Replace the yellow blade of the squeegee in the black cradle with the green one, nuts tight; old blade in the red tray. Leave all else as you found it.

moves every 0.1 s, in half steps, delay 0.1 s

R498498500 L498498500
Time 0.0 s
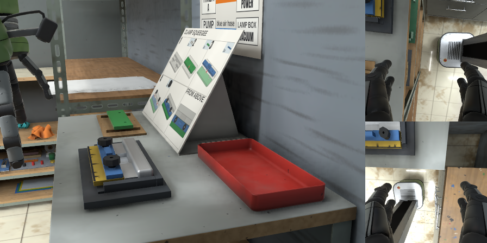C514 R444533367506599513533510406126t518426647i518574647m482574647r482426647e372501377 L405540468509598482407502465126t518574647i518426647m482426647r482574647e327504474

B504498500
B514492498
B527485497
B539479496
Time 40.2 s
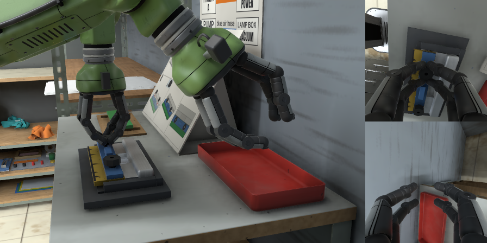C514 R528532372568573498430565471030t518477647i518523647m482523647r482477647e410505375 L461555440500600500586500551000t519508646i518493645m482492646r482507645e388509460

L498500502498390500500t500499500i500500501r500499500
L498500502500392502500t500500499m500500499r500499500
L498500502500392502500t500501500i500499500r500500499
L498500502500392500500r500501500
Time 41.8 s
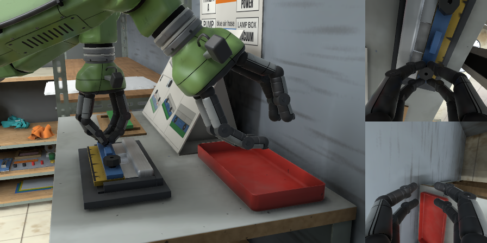C514 R528532372568573498430565471030t518477647i518523647m482523647r482477647e410505375 L461555440500600500416500446001t518509646i518491646m482491646r482509646e391519459

L498484502
hold
hold
hold
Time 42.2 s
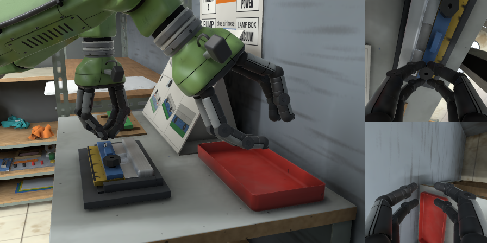C514 R528532372568573498430565471030t518477647i518523647m482523647r482477647e410505375 L461552440500600500417500445001t518509646i518492647m482492646r482509646e391518459

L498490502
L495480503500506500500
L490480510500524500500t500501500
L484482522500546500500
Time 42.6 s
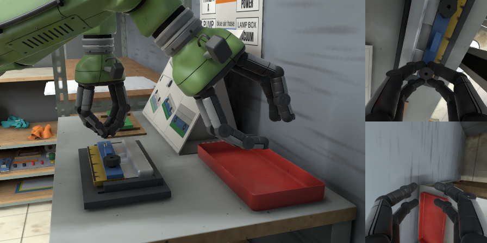C514 R528532372568573498430565471030t518477647i518523647m482523647r482477647e410505375 L461550440500600500415500447002t518509646i518491647m482491646r482510646e391516459

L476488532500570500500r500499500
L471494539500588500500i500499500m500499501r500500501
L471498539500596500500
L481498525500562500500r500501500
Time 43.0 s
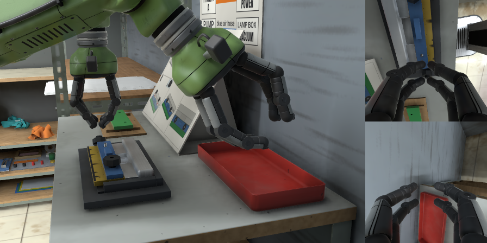C514 R528532372568573498430565471030t518477647i518523647m482523647r482477647e410505375 L456548446501600500400501494002t518510646i518491647m482490646r482509646e386513462

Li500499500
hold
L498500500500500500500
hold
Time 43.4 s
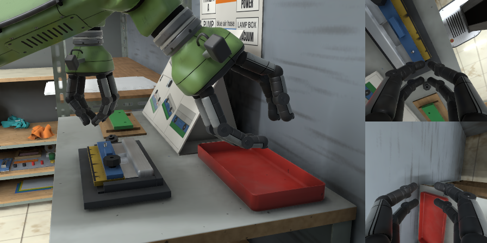C514 R528532372568573498430565471030t518477647i518523647m482523647r482477647e410505375 L454547449501600500402501521004t518510646i518490647m482490647r482510646e383512463

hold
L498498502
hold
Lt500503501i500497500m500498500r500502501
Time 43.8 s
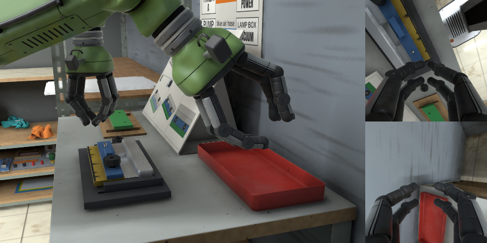C514 R528532372568573498430565471030t518477647i518523647m482523647r482477647e410505375 L454547449501600500402501522004t518510646i518490647m482490647r482510646e383512463

Lt500521505i500478505m500479505r500522505
Lt500555502i500451504m500449502r500549504
Lt500572490i500424488m500426490r500569493
Lt500564478i500430477m500432479r500564482
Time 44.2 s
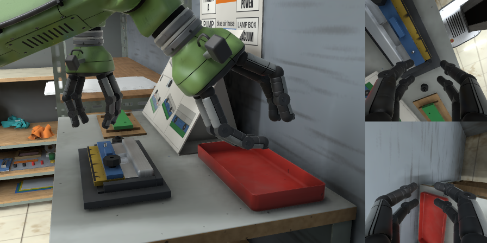C514 R528532372568573498430565471030t518477647i518523647m482523647r482477647e410505375 L454548449501600500402501521076t518548652i518457653m482456652r482543653e383512463

Lt500535482m500455478r500543481
Lt500517487i500480486r500526483
hold
Lt500505495m500497497r500506495
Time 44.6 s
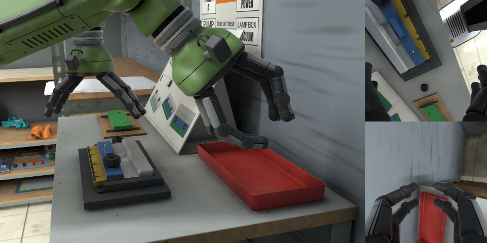C514 R528532372568573498430565471030t518477647i518523647m482523647r482477647e410505375 L454547449501600500402501521126t518599631i518399630m482400630r482599632e383512463

Lt500502498m500505504r500494505
Lm500509507r500491507
Lm500509507r500491507
Lm500509506r500491506
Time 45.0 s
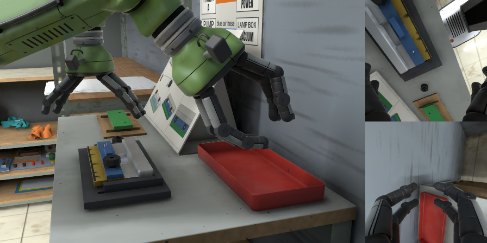C514 R528532372568573498430565471030t518477647i518523647m482523647r482477647e410505375 L454547449501600500402501521126t518602627i518399629m482404634r482595635e383512463

Lm500509506r500491506
Lm500510506r500490506
Lm500510505r500490505
Lm500510505r500490505
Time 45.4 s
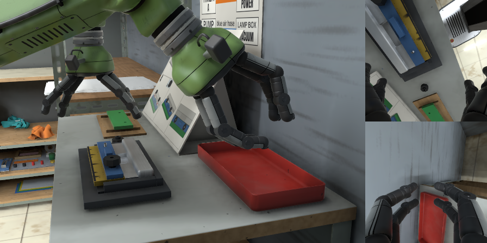C514 R528532372568573498430565471030t518477647i518523647m482523647r482477647e410505375 L454547449501600500402501521126t518602627i518399629m482415641r482585641e383512463

Lm500510505r500490505
Lm500510504r500490504
Lm500510504r500490504
Lm500510504r500490504
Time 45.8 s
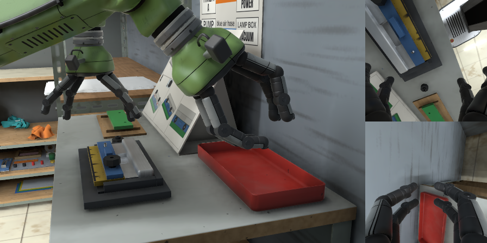C514 R528532372568573498430565471030t518477647i518523647m482523647r482477647e410505375 L454547449501600500402501521126t518602627i518399629m482427647r482572647e383512463

Lm500511503r500489503
L498498502500502500500m500511503r500489503
L495500503502508498500m500511502r500489502
Re502502500 L495500505505520497500m500511502r500489502e492490501
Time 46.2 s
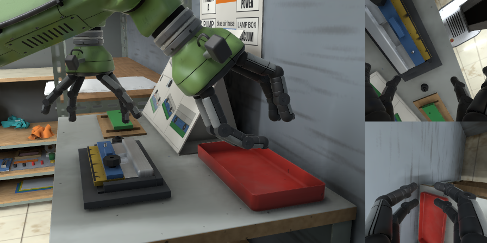C514 R528532372568573498430565471030t518477647i518523647m482523647r482477647e410505375 L454547449501600500403501523126t518602627i518399629m482440650r482560651e383512463

L494502509509536497500m500510502
L493504515514552499500m500509501r500493501
L493504519518564499500
L492504521520572500500r500497500
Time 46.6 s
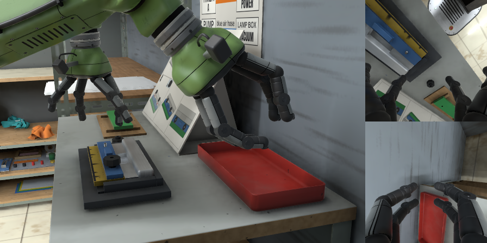C514 R528532372568573498430565471030t518477647i518523647m482523647r482477647e410506375 L453548452503600508415499552126t518602627i518399629m482452652r482550653e380510463

L494504523522574502500m500503499r500498499
L495504526524574504500r500498499
L495504526525574509500m500503499r500497499
L497502526526572511500m500504499r500496499
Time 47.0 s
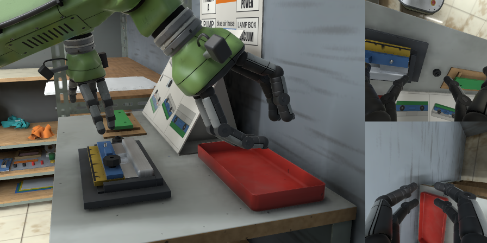C514 R528532372568573498430565471030t518477647i518523647m482523647r482477647e410506375 L453549458509597521457485589126t518602627i518399629m482456652r482546652e376509464

L499502526528572513500m500504499r500496499
L501500527528572515500m500504499r500496499
L501500527529570517500m500504499r500496499
L503498527531568520500m500504499r500496499
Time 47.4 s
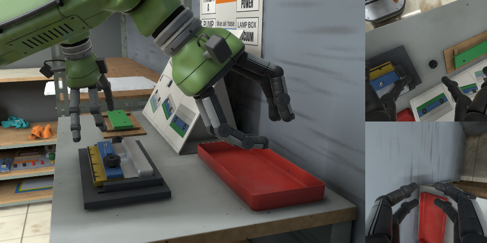C514 R528532372568573498430565471030t518477647i518523647m482523647r482477647e410506375 L453549464514593535512464592126t518602627i518399629m482461650r482541651e373508464

L506498525531568522500m500504499r500496499
L506498523530568526500m500504499r500496499
L508498522532564528500m500503499r500496499
L508498522533564530500m500503499r500496499
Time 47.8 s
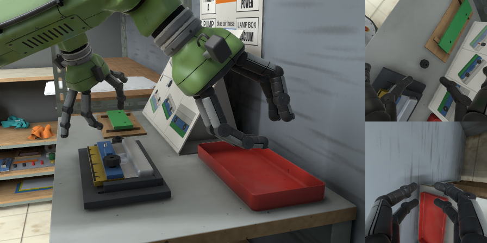C514 R528532372568573498430565471030t518477647i518523647m482523647r482477647e410506375 L455549470518586547562453562126t518602627i518399629m482465649r482536649e371506464

L511496520535562531500m500503499r500497499
L511498518535560533500m500503499r500497499
L511498516536558537500m500503499r500497499
L512500514538556537500m500502499r500497499
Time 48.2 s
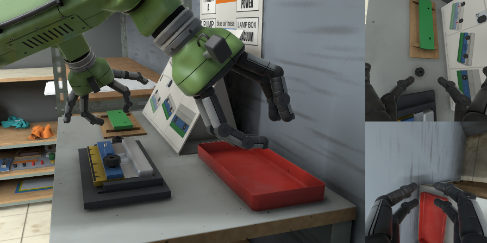C514 R528532372568573498430565471030t518477647i518523647m482523647r482477647e410506375 L458549474523577559592463513126t518602627i518399629m482469648r482532648e371504463

L510506510536552537500r500498499
L508514510536546535500
L507524505532534524500r500499499
L504530503526522513500
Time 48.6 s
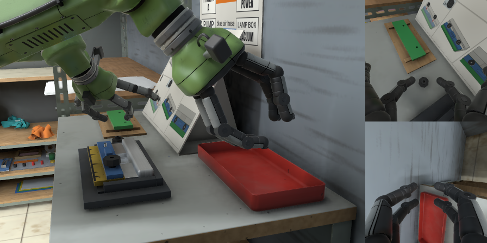C514 R528532372568573498430565471030t518477647i518523647m482523647r482477647e410506375 L461551477527566570595493471126t518602627i518399629m482470647r482530647e373503462

L498528502517510505500
L498518500508502499500
L498508500
hold
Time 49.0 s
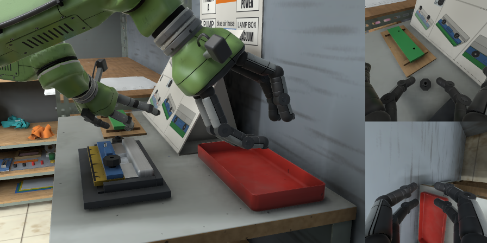C514 R528532372568573498430565471030t518477647i518523647m482523647r482477647e410506375 L462556477529559576593500464126t518602627i518399629m482470647r482529646e374505461

hold
L498500502
L498508502
L498514502
L498520502500498500500
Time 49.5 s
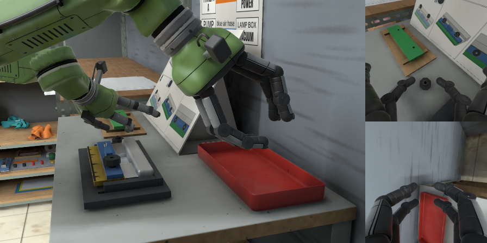C514 R528532372568573498430565471030t518477647i518523647m482523647r482477647e410506375 L462557477529559575593500464126t518602627i518399629m482470647r482529646e374506461

L498522502
L498520502
L498516502500498500500
L498512502
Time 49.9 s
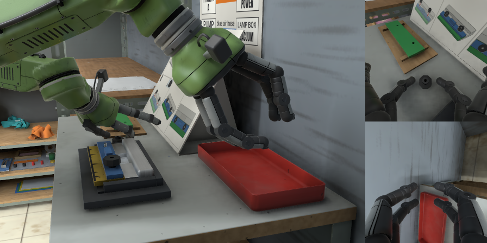C514 R528532372568573498430565471030t518477647i518523647m482523647r482477647e410506375 L462562477528559576594500465126t518602627i518399629m482470647r482529646e375507460

L498508500
hold
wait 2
Lm500504501r500496501
L498500502
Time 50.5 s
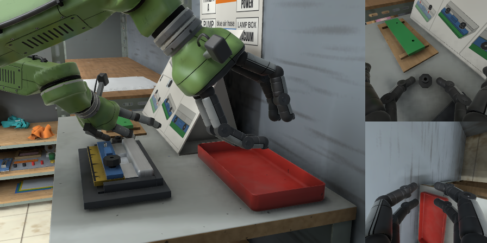C514 R528532372568573498430565471030t518477647i518523647m482523647r482477647e410506375 L462563477528559576594500466126t518602627i518399629m482470647r482529646e376508460

Lm500504501r500496501
Lm500504501r500496501
Lm500504501r500496501
Lm500504501r500495501
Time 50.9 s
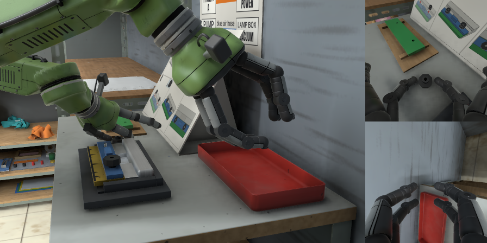C514 R528532372568573498430565471030t518477647i518523647m482523647r482477647e410506375 L462563477528559576594500466126t518602627i518399629m482474648r482525648e376508460

Lm500504501r500494500
L498500502m500505501r500494500
Lm500505500r500493499
Lr500493499
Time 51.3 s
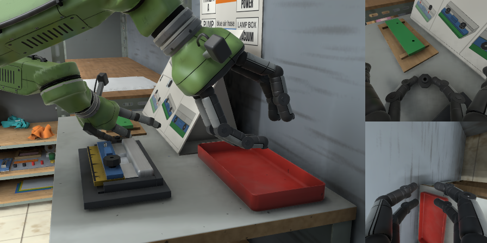C514 R528532372568573498430565471030t518477647i518523647m482523647r482477647e410506375 L461563477527559576594500466126t518602627i518399629m482477650r482519648e376508460

Lr500493498
Lr500494499
hold
L498494502496500499500
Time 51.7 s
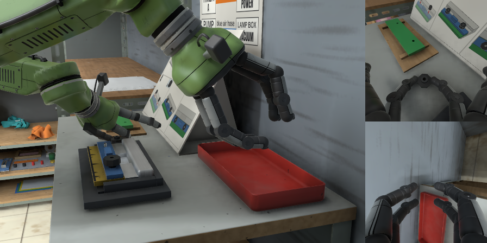C514 R528532372568573498430565471030t518477647i518523647m482523647r482477647e410506375 L462563477527559576594500466126t518602627i518399629m482477650r482517649e376508460

L497486504494500501500
L499478504491500503500
L499476504487500504500m500505499
L499480504479498504500
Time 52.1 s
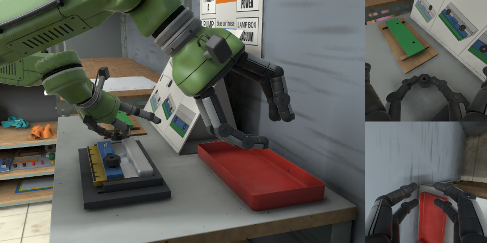C514 R528532372568573498430565471030t518477647i518523647m482523647r482477647e410506375 L462560478527563573594500466126t518602627i518399629m482476650r482517649e375507461

L499486504470498507500
L499492504466498508500
L499498506464498508500
L499500504464498508500
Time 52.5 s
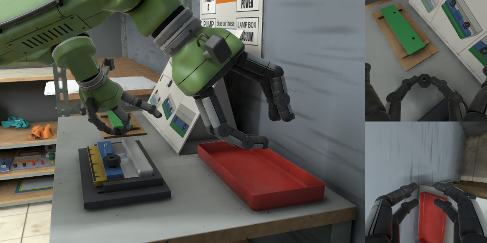C514 R528532372568573498430565471030t518477647i518523647m482523647r482477647e410506375 L462558478522579557594497467126t518602627i518399629m482476650r482517649e374504463

L499500504464496510500
L499502506464496510500
L499502504464498510500
L499500504464498510500
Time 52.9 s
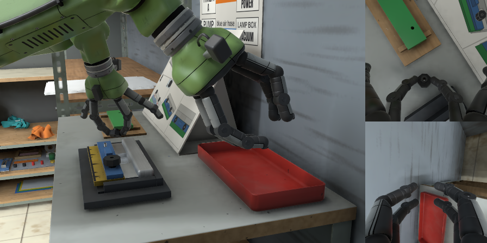C514 R528532372568573498430565471030t518477647i518523647m482523647r482477647e410506375 L462560478515593533595495470126t518602627i518399629m482476650r482517649e375503466

L499502504464496510500
L497504504464496510500
L497504504464496510500
L497504504463496512500
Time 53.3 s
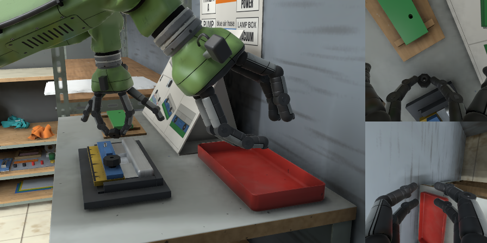C514 R528532372568573498430565471030t518477647i518523647m482523647r482477647e410506375 L462561478507600506597495474126t518602627i518399629m482476650r482517649e380501469

L498504502465498512500
L500504502466498510500
L498506502463496512500
L498506502465496512500
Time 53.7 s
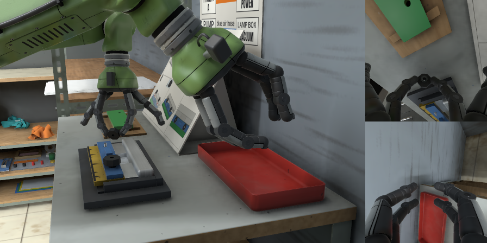C514 R528532372568573498430565471030t518477647i518523647m482523647r482477647e410506375 L462562477498598479597497478126t518602627i518399629m482476650r482517649e386499474

L498508500468498510500
L498510500474498508500
L498512502481498507500
L496512501485498503500
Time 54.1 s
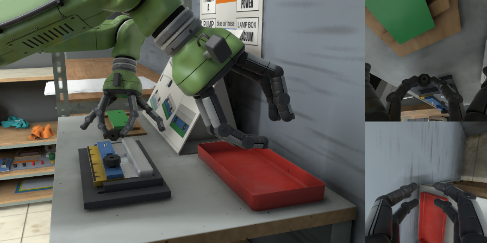C514 R528532372568573498430565471030t518477647i518523647m482523647r482477647e410506375 L461564477492590458598500480126t518602627i518399629m482476650r482517649e393498479

L498512500490500500500
L498508500496500501500
hold
hold
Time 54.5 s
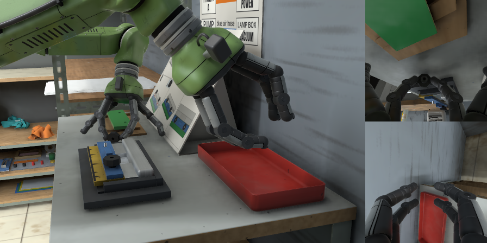C514 R528532372568573498430565471030t518477647i518523647m482523647r482477647e410506375 L461566477490587452598500480126t518602627i518399629m482476650r482517649e395499481

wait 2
L496502501
L498504502
L498504500
L498504500
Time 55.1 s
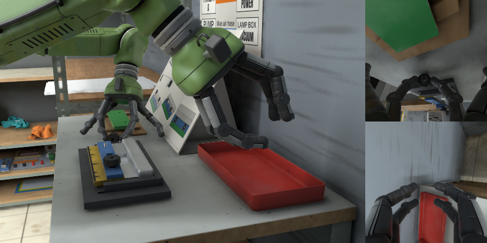C514 R528532372568573498430565471030t518477647i518523647m482523647r482477647e410506375 L461567477490587452598500480126t518602627i518399629m482476650r482517649e395499481

hold
hold
Li500501500m500493500r500506500
Lr500505500
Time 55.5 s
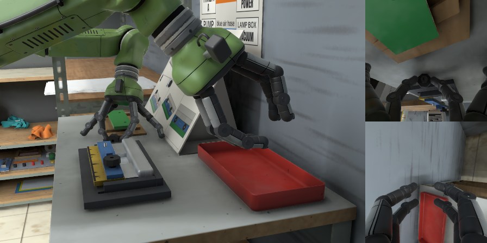C514 R528532372568573498430565471030t518477647i518523647m482523647r482477647e410506375 L461567477490587452598500480126t518602627i518399629m482476650r482517649e396499481

Li500499499m500493500r500505499
Lm500496499r500504499
Li500497498m500496499r500504499
Lm500497499r500504499
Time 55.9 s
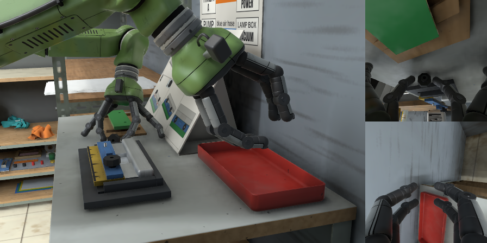C514 R528532372568573498430565471030t518477647i518523647m482523647r482477647e410506375 L461567477490587452598500480126t518602627i518401631m482469650r482522648e395499481

Lm500498498r500505499
Lr500505499
Lm500500499r500505500
Lm500502499r500504500
